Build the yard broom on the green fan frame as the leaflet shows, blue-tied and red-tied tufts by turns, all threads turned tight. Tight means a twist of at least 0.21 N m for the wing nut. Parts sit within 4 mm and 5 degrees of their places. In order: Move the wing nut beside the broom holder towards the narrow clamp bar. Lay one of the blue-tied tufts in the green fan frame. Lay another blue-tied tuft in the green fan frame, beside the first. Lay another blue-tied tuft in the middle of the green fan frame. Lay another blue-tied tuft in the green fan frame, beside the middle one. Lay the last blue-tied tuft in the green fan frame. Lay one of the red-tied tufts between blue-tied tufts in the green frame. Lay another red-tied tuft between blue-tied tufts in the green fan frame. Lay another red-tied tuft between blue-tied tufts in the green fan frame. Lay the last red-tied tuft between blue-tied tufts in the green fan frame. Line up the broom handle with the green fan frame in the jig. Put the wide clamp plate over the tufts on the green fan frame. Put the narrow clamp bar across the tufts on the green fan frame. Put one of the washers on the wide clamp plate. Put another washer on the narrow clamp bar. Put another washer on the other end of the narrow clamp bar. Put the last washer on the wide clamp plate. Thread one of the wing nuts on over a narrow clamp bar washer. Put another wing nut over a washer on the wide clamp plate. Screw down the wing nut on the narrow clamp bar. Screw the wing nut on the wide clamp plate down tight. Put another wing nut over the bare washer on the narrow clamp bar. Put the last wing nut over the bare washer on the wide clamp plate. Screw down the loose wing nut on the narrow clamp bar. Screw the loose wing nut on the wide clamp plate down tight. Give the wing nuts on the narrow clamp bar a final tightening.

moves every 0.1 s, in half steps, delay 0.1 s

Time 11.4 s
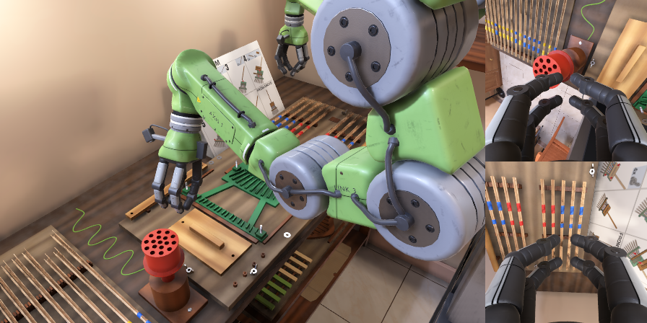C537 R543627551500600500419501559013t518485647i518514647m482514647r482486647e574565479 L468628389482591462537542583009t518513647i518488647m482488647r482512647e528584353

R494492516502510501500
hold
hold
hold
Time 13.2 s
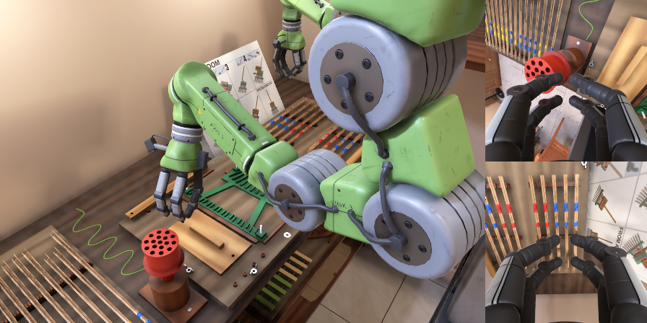C537 R542635554500600500423500564013t518485647i518514647m482514647r482486647e573572483 L468637389483591462537542583009t518513647i518488647m482488647r482512647e527595353

R501558496e499552502 L501558498e499558502
R501552496e499548502 L501554498e499554502
R501544496e499546502 L501546498e497548503
R501540496e499544502 L501544496e497544503
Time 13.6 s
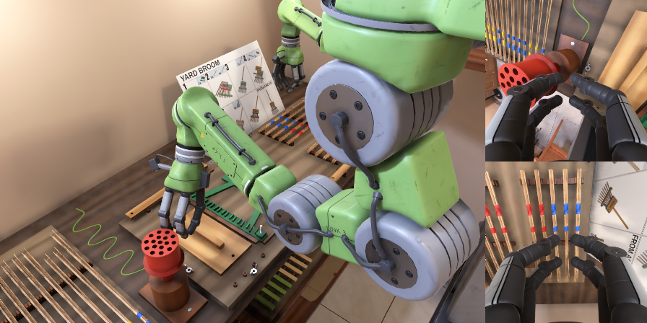C537 R542648554500600500423500564013t518485647i518514647m482514647r482486647e573583483 L468649389482591462537542583009t518513647i518488647m482488647r482512647e528606353

R501540496e499542502 L501542496e497544503
R501540498e499542502 L501542496e497542503
R501542498e499544502 L499544498e497544503
R501542498e499544502 L499546498e497546503
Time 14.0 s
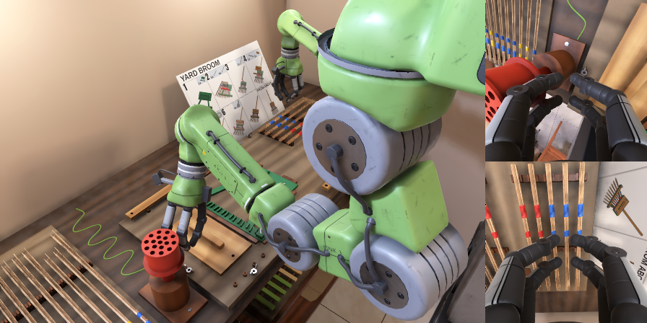C537 R542656554500600500423500564013t518485647i518514647m482514647r482486647e573590483 L468657389482591462537542583009t518513647i518488647m482488647r482512647e528613353

R501544496e499544502 L501546498e497546503
R501542496e499542502 L501542496e499544502
R501540496e499540502 L501540496e499542502
R501534496e499538502 L501538498e497540503
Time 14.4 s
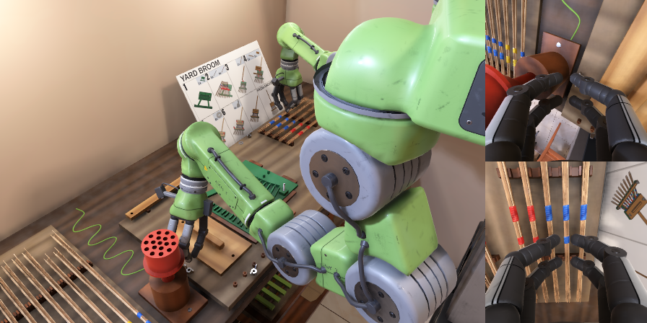C537 R542666554500600500423500564013t518485647i518514647m482514647r482486647e573602483 L468668389482591462537542583009t518513647i518488647m482488647r482512647e528625353

R501526498e499534502 L501528498e497534503
R499516498e499524502 L499518498e497522503
hold
hold
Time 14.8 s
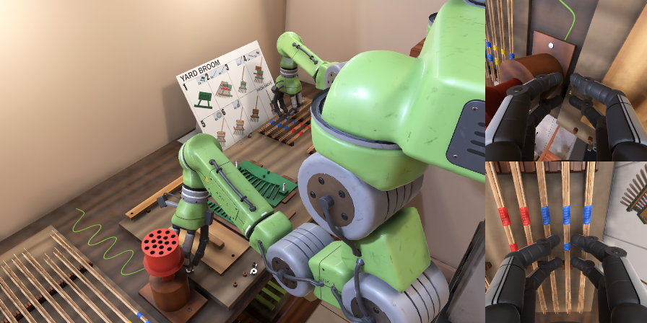C537 R542672554500600500423500564013t518485647i518514647m482514647r482486647e573607483 L468674389482591462537542583009t518513647i518488647m482488647r482512647e527630354

hold
hold
hold
R501486496 L504510499500522500500
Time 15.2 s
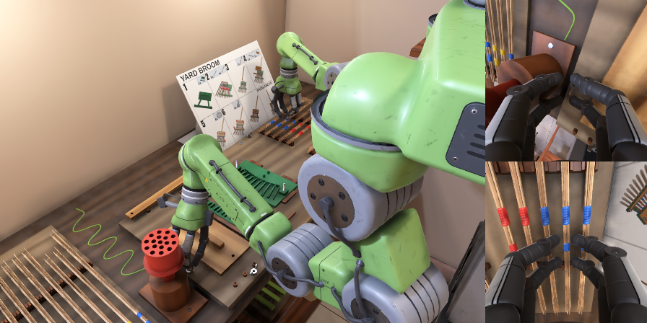C537 R542672554500600500423500564013t518485647i518514647m482514647r482486647e573607483 L468674389482591462537542583009t518513647i518488647m482488647r482512647e527630354

R501476496e498496501 L504520501500542500500e523518479
R501488498e498494507 L504522499500534500500
R501506498 L501520498500516500500
R499518498 L499518496500506500500
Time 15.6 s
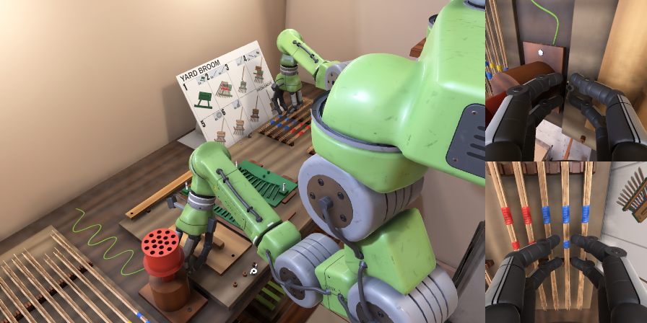C537 R542670554500600500423500564013t518485647i518514647m482514647r482486647e573607483 L469678389475591466554542573009t518513647i518488647m482489646r482512647e531633350

R498520499 L498512499
R499514498 Lm500497501
R501504496500500500500
R501498496 Lr500504501
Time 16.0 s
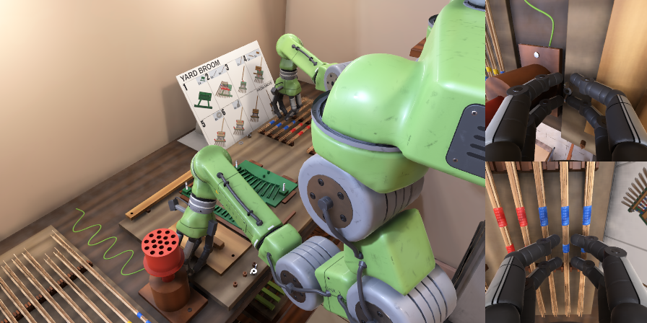C537 R541673554500600500423500564013t518485647i518514647m482514647r482486647e572608483 L468679390474591466555542572009t518512647i518488647m482489646r482509646e531634350

Lm500496501
R501500498 Lr500505501
R501506498 Lr500506502
R501514498 Lm500495501
R499516498 Lr500507502
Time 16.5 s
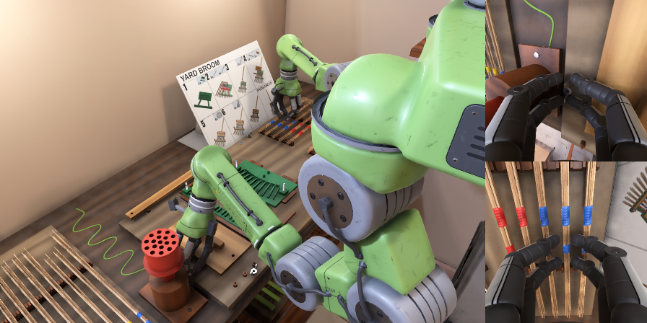C537 R542674554500600500423500564013t518485647i518514647m482514647r482486647e573608483 L468679390474591467555542572009t518512647i518488647m482489646r482510646e531634350

R499516498 Lm500494502r500507502
R499514498 Lr500508502
R499510498
R501504496 Lm500494502
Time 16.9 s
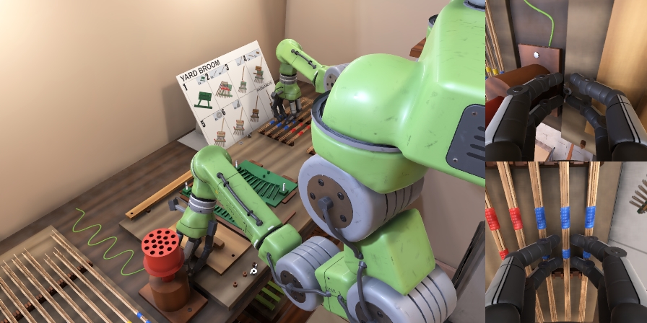C537 R542678555500600500423500564012t518485647i518514647m482514647r482486647e572609484 L469679390474591467555542572009t518512647i518488647m482489646r482510646e531634350

Ri500501500 Lr500508502
Rm500502500r500499500 L501504496m500493502r500508503
Ri500502500 Lr500509503
Rr500498500 Lt500497500i500503500m500500501r500502502
Lt500495500i500505500m500504500r500496500
Rm500502501 Lm500505500r500495500
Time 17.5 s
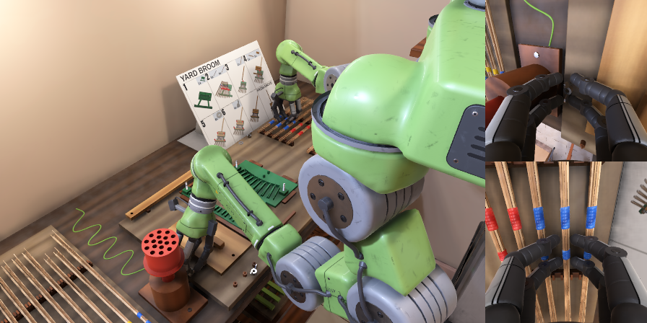C537 R542678554500600500423500564012t518485647i518514646m482514646r482487646e572609483 L469679390474591467555542572007t518511647i518489647m482489647r482511647e531634350

Ri500502501r500497501 Lt500495500i500505500m500506499r500494499
Rm500503501 L499498498t500499500i500501500m500502499r500498499
Ri500503501 L499490498t500497498i500506497m500507496r500493496
Rr500497501 L501482498t500493496i500512494m500514493r500486493
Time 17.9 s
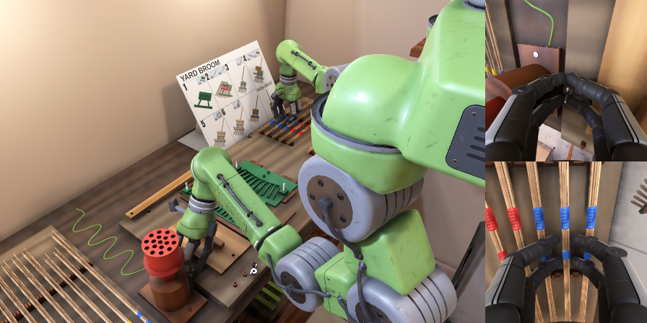C537 R542678554500600500423500564012t518485647i518514646m482513646r482487646e572609483 L468679389474591466555542572000t518507647i518492647m482492647r482508647e531634350

Ri500503501 L501474498t500488494i500518490m500520490r500480490
L502466499r500480490
Rm500504501r500496501 L509452510t500489494
Ri500504501 L522446527r500481490
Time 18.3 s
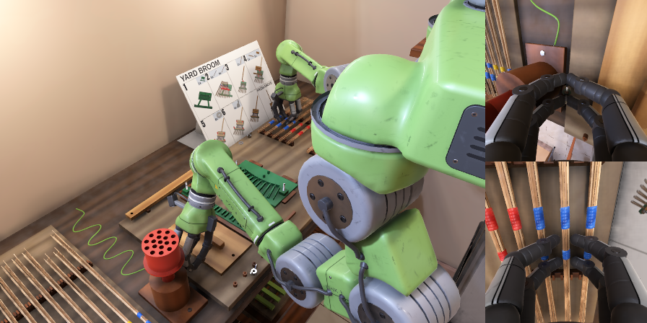C537 R542678554500600500423500564012t518485647i518514646m482514646r482487646e572609483 L469673390474591467555542572000t518506646i518495645m482494646r482507646e531629350

L539462562e489474534
Rr500496502 L542484586501500498500
L486496581507506490500
Rr500495502 L420498563516510483500e437490562
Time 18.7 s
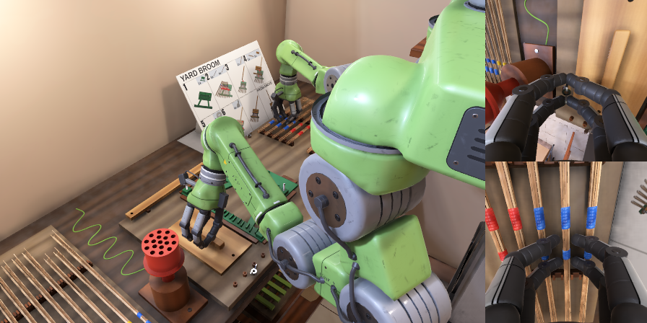C537 R542678554500600500423500563013t518485647i518514646m482514646r482486646e572609483 L476666401474591467555542572000t518505645i518495645m482494646r482507646e529626356

Ri500503501 L380498545524514476500e417478551
L369498536528518475500e409470539
Ri500503502m500504502 L368496532531518478500
L374500531532518480500
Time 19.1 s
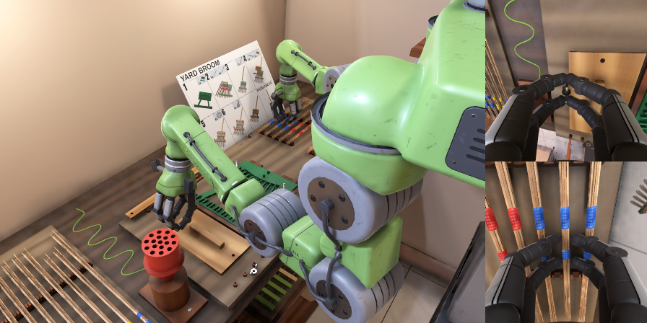C537 R542678554500600501423500563013t518485647i518514646m482514646r482486647e573610483 L452667415490598483569519570000t518505645i518495645m482494646r482507646e508619371

Ri500504502 L385508527527514484500
L404518522520510490500
Ri500504501 L441530513513506496500
Rr500496501 L478536502
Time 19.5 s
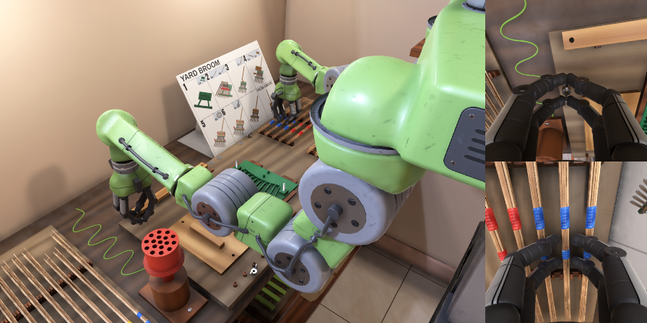C537 R541678554500600501423499564013t518485647i518514647m482514647r482485647e573610483 L431669421501600498576500565000t518505645i518495645m482494646r482507646e491615376

L498524499
L501508498
hold
hold
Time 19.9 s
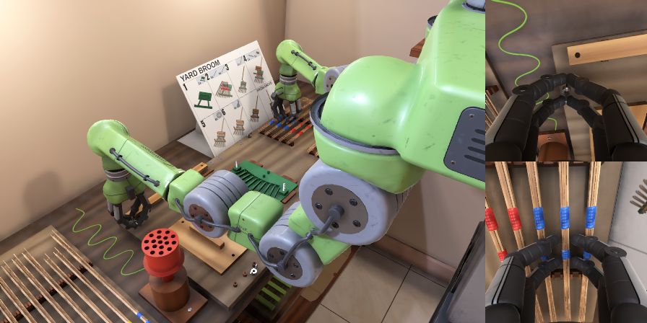C537 R542678554500600501423499563013t518485647i518514647m482514647r482486647e573610483 L430674422501600500576500565000t518505645i518495645m482494646r482507646e491618375

hold
Rm500505501 L499500498
Ri500505500 L499506498498500499500
Rm500505500r500496500 L498518499493500496500
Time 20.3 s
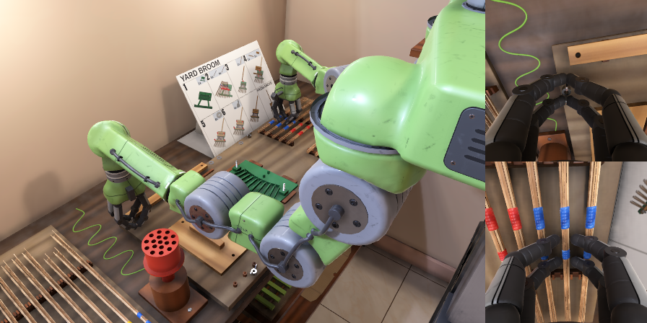C537 R542678554500600501423499563013t518485647i518514647m482514647r482486647e573610483 L430674422500600500576500565000t518505645i518495645m482494646r482507646e491617376

L499524498493500496500
L500522500495500497500
L500518500498500499500
Rm500505502r500496502 L501512498
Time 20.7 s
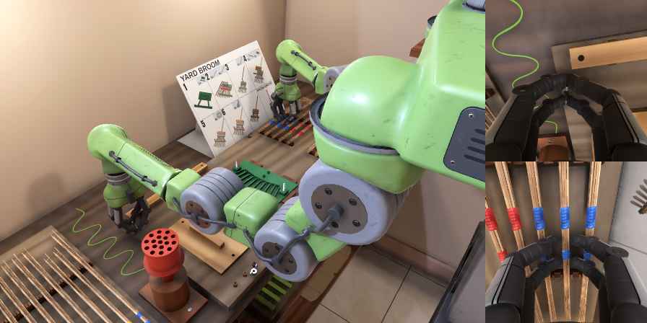C537 R542678554500600500423500563013t518485647i518514646m482514646r482486646e573610483 L429679422503600495576501565000t518505645i518495645m482494646r482507646e489617378

Ri500504502 L501506498
hold
Ri500504502r500495502
hold
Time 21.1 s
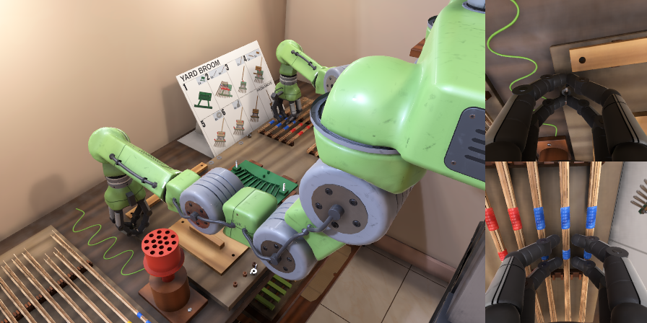C537 R542678554500600500423500563013t518485647i518515647m482515646r482486646e573610483 L429680422503600495576501565000t518505645i518495645m482494646r482507646e489617378

hold
Lt500492496i500513493m500515492r500484492
Rm500504502 L500498500t500502499i500501498m500503497r500497497
L500496500t500513501i500487501m500489500r500511500
L501494498t500517502i500482502m500484501r500516501
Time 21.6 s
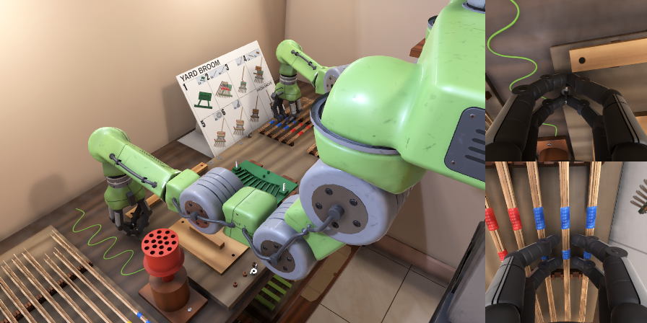C537 R542678554500600500423500563013t518485647i518514647m482514647r482486647e573610483 L429680422503600495576501565000t518509645i518493645m482492645r482508645e489617378

L501492498i500484502m500483501r500517501
L501488498t500507501m500490501r500510501
L501472498t500502500r500504500
L503456497
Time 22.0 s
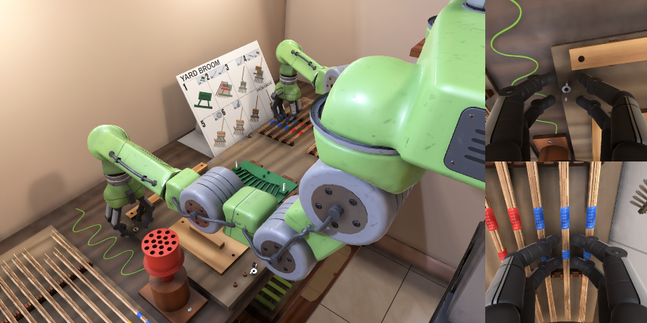C537 R542678554500600501423499563013t518485647i518514647m482514647r482485647e573610483 L429677422503600495576501565029t518523647i518478647m482477646r482524647e489616378

L512436497500494500500r500499500
L524432495498482501500
L536452494499456502500
Rr500496501 L541480492499432502500
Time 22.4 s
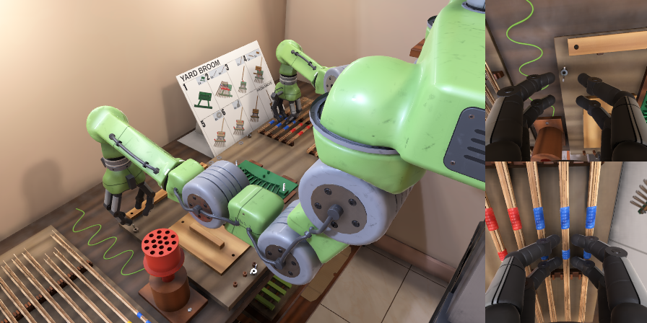C537 R542678554500600501423499563013t518485647i518514647m482514647r482485647e573610483 L434664421502600496565502576030t518523647i518477647m482477647r482523646e492613376

Rm500505501 L543496490499420502500
L543500490499416502500
L541500492499416502500
L540500493499416502500
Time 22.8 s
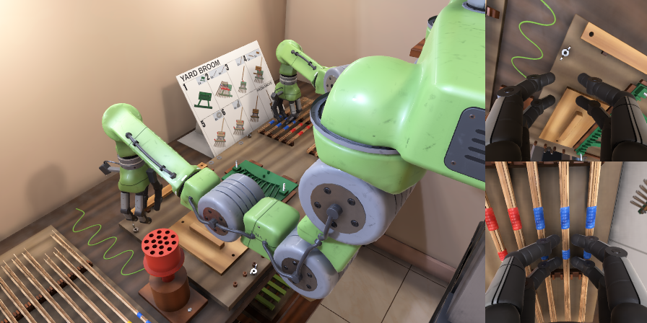C537 R542678554500600501423499563013t518485647i518514647m482514647r482486647e573610483 L442664419502600497511503599030t518523647i518477647m482477647r482523646e499619373

L537500491499416502500e522512491
Rr500495500 L537502491498416501500
L535500492498418501500
L535502492499418502500
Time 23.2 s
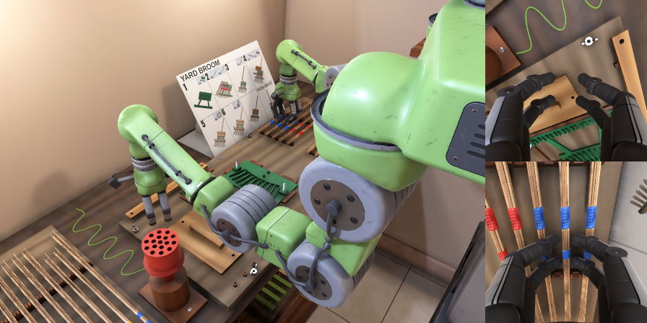C537 R542678554500600500423500563013t518485647i518515647m482515647r482485646e573609483 L450664417502600497451503587030t518523647i518477647m482477647r482523646e505623370

L536500494499418502500
L535500492499418502500
Rm500504501r500496502 L535500492501418502500
L536500494500418500500
